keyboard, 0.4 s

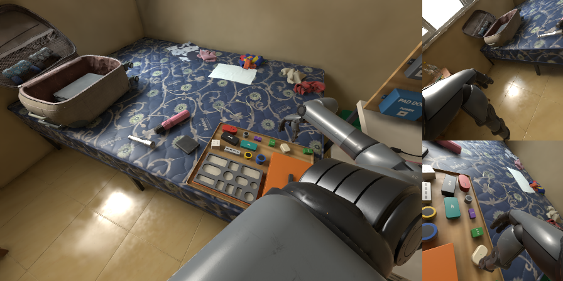R 378 600 550, 2 98 -18, -31 18 94, 72, tips 17 2 123, 28 90 125, 6 91 125, -13 40 67. L -573 390 -57, 0 100 0, 62 0 -79, 96, tips 17 13 122, 29 -106 123, 6 -107 125, -18 -107 121. Base. Head -38 50. Camera 724, 0 76 64, 100 0 0

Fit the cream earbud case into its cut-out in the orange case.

R> d12 f51 s11 i8 e5 j1 x3 index 0 -2 0 middle 0 -1 0 ring 0 1 -2
